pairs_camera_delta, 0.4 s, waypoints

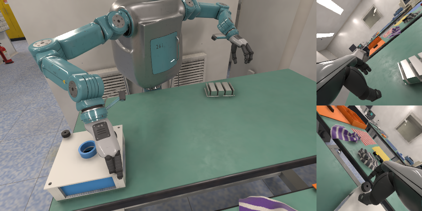R -113 162 477, 8 82 57, 38 50 -77, 33, tips 15 14 124, 15 80 126, 6 43 75. L 434 -233 918, 21 94 28, -34 -20 92, 61, tips 15 -9 125, 21 -85 125, 4 -85 125. Base. Camera 503, -8 -81 -57

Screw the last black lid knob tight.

R: position x=-1 y=-5 z=-5 rotation rx=-2.1 ry=-20.0 rz=-14.7 grip=+1 thumb thumb_x=+0 thumb_y=-1 thumb_z=+0 index index_x=+0 index_y=+0 index_z=+0 middle middle_x=+0 middle_y=+0 middle_z=+0 | L: grip=+1 thumb thumb_x=+0 thumb_y=+0 thumb_z=+0 index index_x=+0 index_y=+0 index_z=+0 middle middle_x=+0 middle_y=+0 middle_z=+0 | base forward=+0 left=+0 turn_left=+0.0
